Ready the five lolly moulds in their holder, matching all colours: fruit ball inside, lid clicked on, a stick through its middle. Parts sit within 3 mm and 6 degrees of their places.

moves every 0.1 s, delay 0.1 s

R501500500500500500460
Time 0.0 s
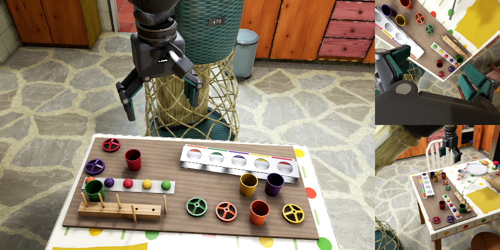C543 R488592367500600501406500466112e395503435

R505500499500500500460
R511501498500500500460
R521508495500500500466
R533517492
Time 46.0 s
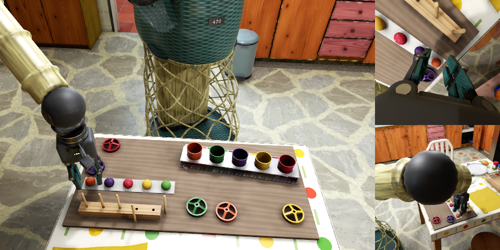C543 R437658374500600500404500470039e367530443

hold
R501506500
R501513500
R500515500
R500514500e500507495
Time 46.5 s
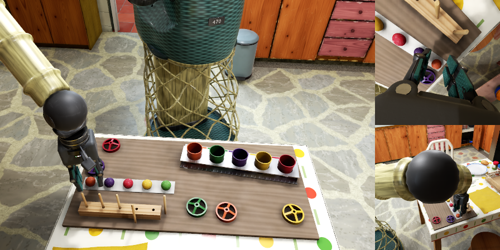C543 R438661374500600500404500470039e368531441

R500509501
R500504501
R501501500
hold
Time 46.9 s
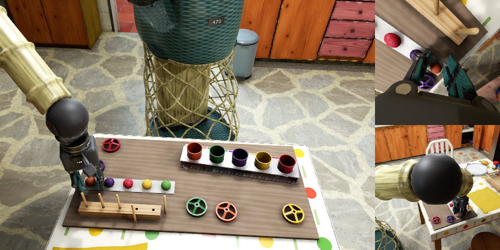C543 R437665374500600500404500470040e369533439

hold
R500499500500500500487
hold
hold
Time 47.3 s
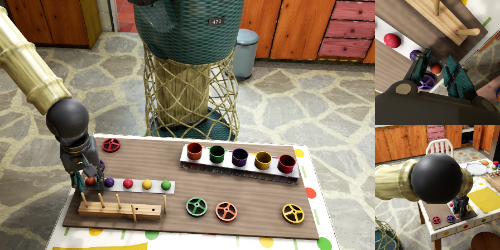C543 R437665374500600500404500470035e369533439

hold
hold
hold
R501493501
R503484502499499500500
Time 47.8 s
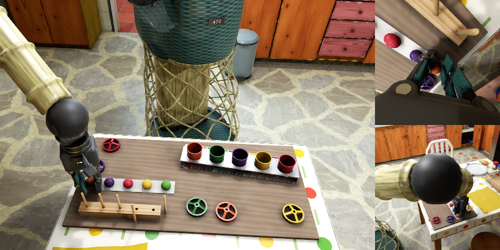C543 R437664374500600500404500470027e368532439

R511474504499495500500e501489507
R521469508500490501500e504486504
R533476512501486501500e511486495
R541486514501484500500e520486486
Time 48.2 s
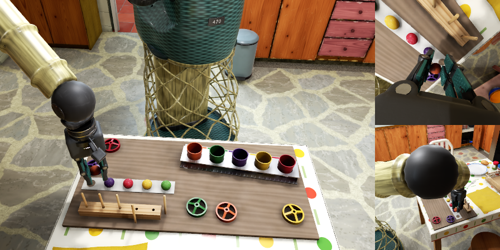C543 R446653377500600500409500458027e371527441

R545492515500483500500e525487481
R547493516500483500500e527488479
R547494516500483500500e529488478
R546495516501483499500e530488479
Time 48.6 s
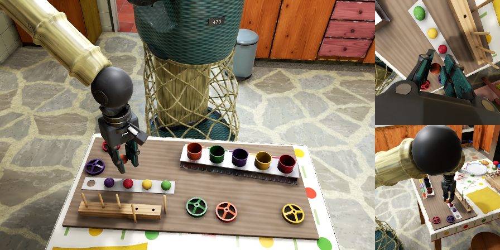C543 R466650384499600500423499436027e383520431

R546495516501483499500e532489479
R547495516500483499500e534490479
R547495516500483499500e535491480
R546496516500483500500e537493480
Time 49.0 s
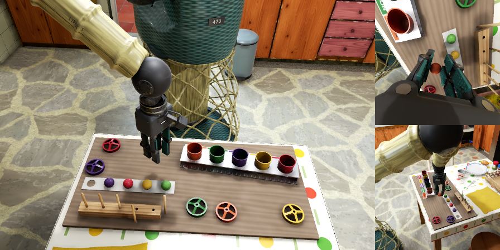C543 R487647390499600500443499418027e399515422

R546496516500483500500e538493481
R546497516501483499500e538494482
R541499514501483499500e535497484
R533502511500484499500e528500487
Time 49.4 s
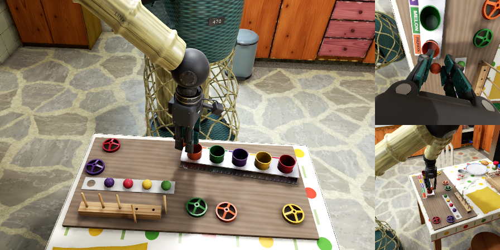C543 R506646397498600500466500406027e416512413

R520505507500486499500
R508507503500488499500
R502505500500493499500
hold
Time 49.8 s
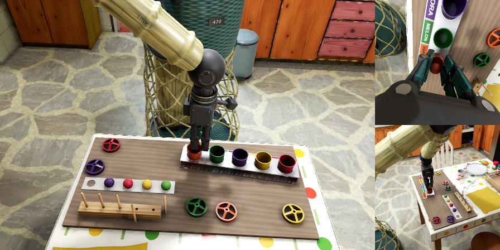C543 R512649398499600500483500401027e421513410

hold
hold
hold
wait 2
R501506501
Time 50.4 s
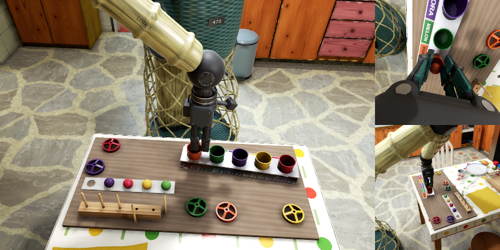C543 R512649398500600500483500401027e421513410

R501511501
R501509500
R500503500
hold
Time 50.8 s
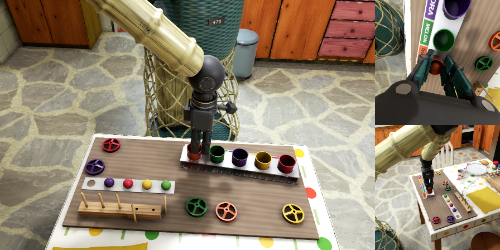C543 R512652398500600500483500401027e423514409

hold
hold
R500500500500500500524
hold
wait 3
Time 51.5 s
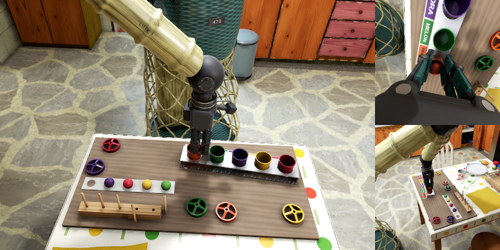C543 R512652398500600500483500401027e423514409

hold
hold
hold
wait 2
R497495497500500500493
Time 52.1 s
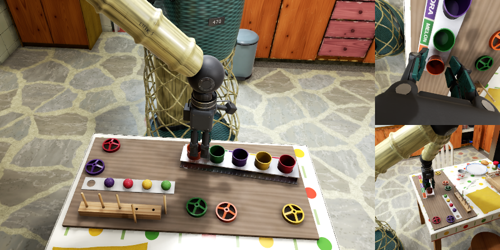C543 R512652398500600500483500401051e423514409

R492490491e485500506
R483491479e476506507
R474497467e471511507
R470503462e471514506
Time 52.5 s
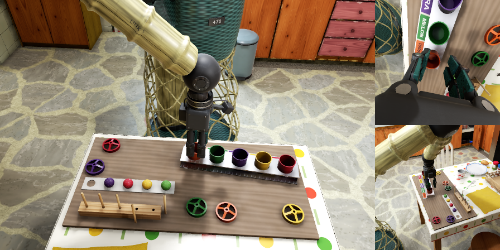C543 R506649392500600500483500401044e413516412

R470507462e475515504
R474512468e483515500
R480516475e490514497
R489516486
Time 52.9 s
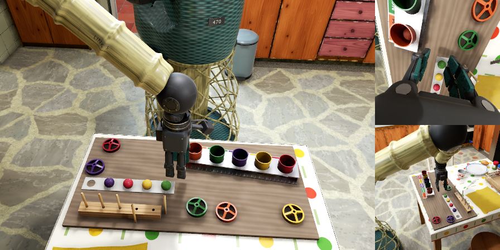C543 R494653377500600501483501401044e405523412

R496512495
R500506500
hold
hold
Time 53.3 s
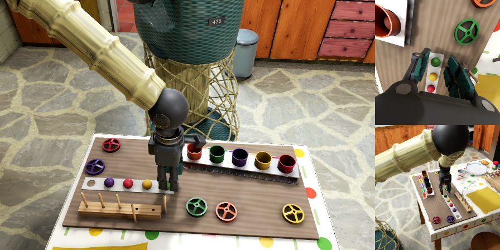C543 R491658374500600500483500401044e405525411

hold
R501500500
hold
hold
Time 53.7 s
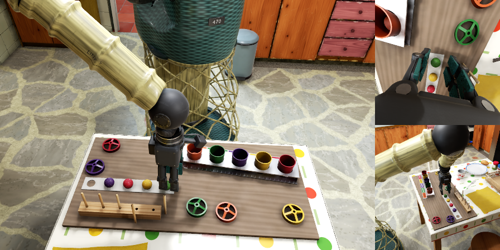C543 R492658374500600500483500401044e406525411

hold
R500506500
R501512500
R501515501
R500514501
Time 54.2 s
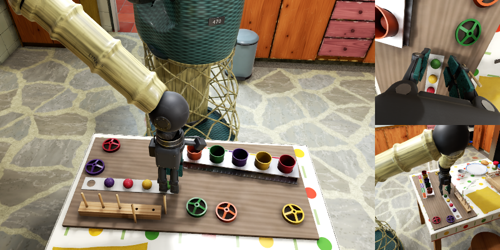C543 R492662374500600500483500401044e408526409

R500509500
R500504500e498505499
Re497504500
hold
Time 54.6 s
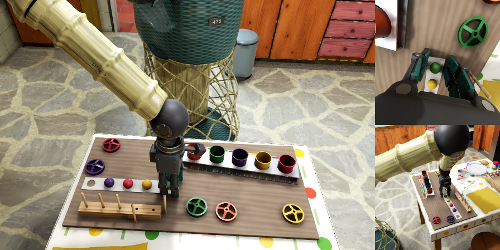C543 R492665374500600500483500401044e408528408

hold
R501500500500500500483
hold
hold
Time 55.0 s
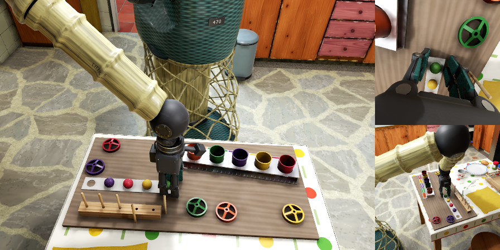C543 R492665374500600500483500401030e408528408

hold
hold
hold
R501491501
R504481503
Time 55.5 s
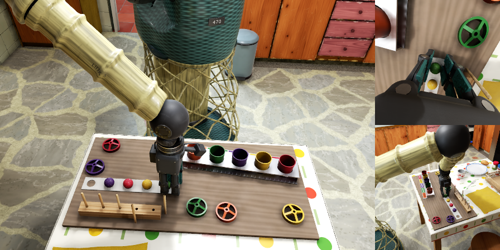C543 R492664374500600500483500401027e408527409

R516472510
R528468518e512480504
R537473524e522482499
R542481526e531483495
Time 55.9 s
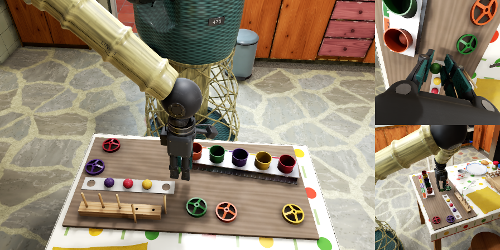C543 R503651381500600500483499401027e413519410

R544487528e538484493
R545490528e540486493
R540493525e538490493
R533497521e533494494
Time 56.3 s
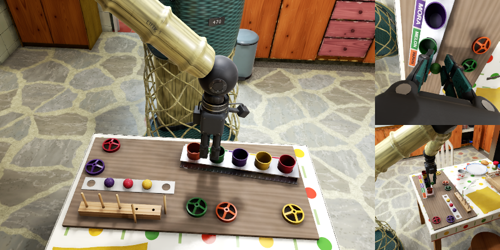C543 R522647392499600499483499401027e430513407

R520503513501500500500e522498495
R509508505e511504495
R502506501
R500503500
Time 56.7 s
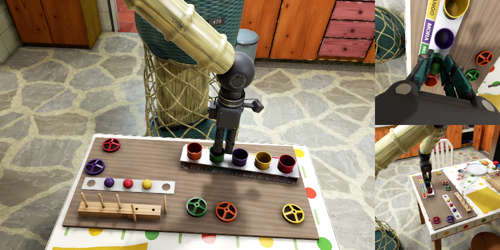C543 R528649396499600500483500401027e437513405

hold
hold
hold
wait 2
R501505500
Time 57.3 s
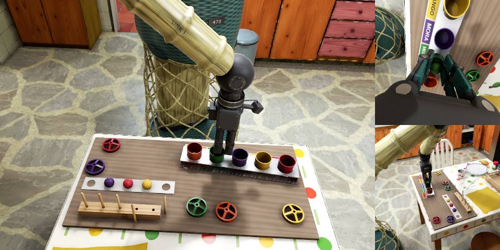C543 R528649396499600500483500401027e437513405

R501510500
R501508500
R500503500
R500501501
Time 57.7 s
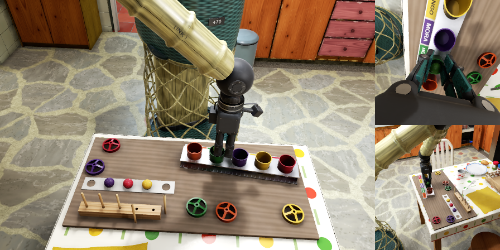C543 R528652396499600500483500401027e439514404

hold
hold
hold
R500499500500500500524
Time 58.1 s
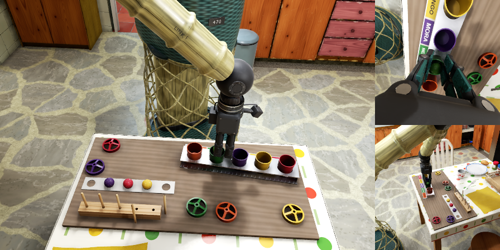C543 R528652396499600500483500401027e439514404

hold
hold
hold
hold
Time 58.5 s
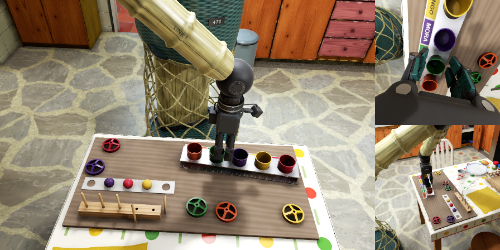C543 R528652396499600500483500401051e439514404

hold
R495496499500499500492
R487492497
R472492493500499500500e467500509
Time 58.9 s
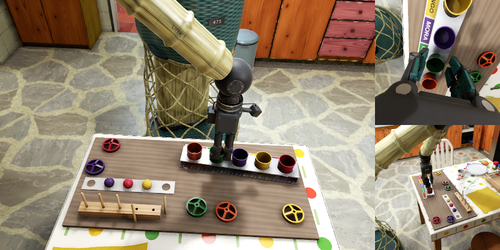C543 R525651395499600500484500401043e436513405

R460494489e454505511
R453497487500498500500e450506514
R452499487e451507516
R452500487499499500500e452508518
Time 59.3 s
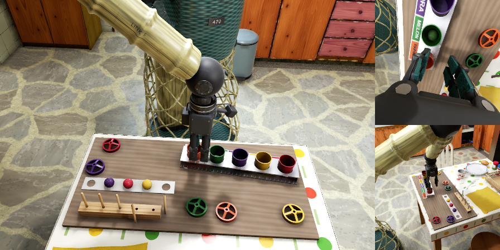C543 R505649390500600501486501401043e414516411

R452500487499498500500e453509520
R451501487500498501500e455512521
R451502487500499501500e457514522
R452503487500499501500e458515523
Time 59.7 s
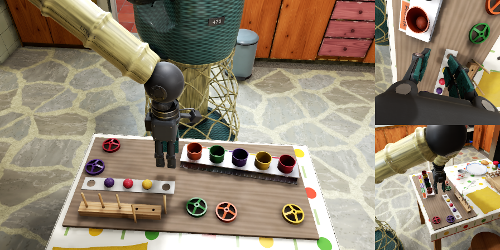C543 R484650385500600500488500401043e393522421

R451503487500498501500e460516524
R452505486e462519523
R453507487499499501500
R459510489499498501500
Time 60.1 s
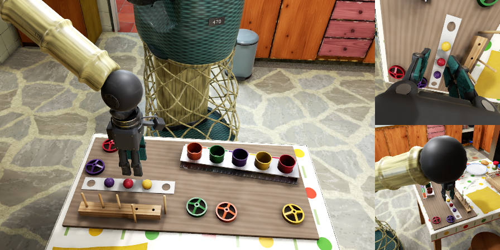C543 R463652379501600500491500400043e375531433

R467512491500498501500
R481512494e490512505
R492510497500499501500
R498506499
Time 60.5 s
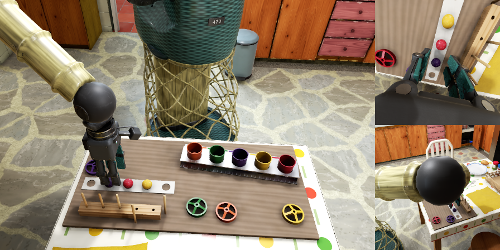C543 R453657377500600501493501400043e369536436

hold
hold
hold
hold
hold
